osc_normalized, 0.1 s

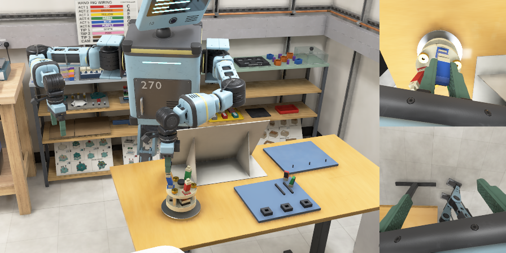R 304 -431 225, 0 -1 -100, -81 -58 1, 110. L 540 65 194, 0 1 -100, -100 -1 0, 19. Base. Camera 1931 187 1074, -89 -3 -45, -4 100 2

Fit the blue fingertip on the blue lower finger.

[0.000, 0.000, 0.000, 0.000, 0.000, 0.000, -1.00, 0.000, 0.000, -0.013, 0.000, 0.000, 0.000, 0.81, 0.000, 0.000, 0.000]
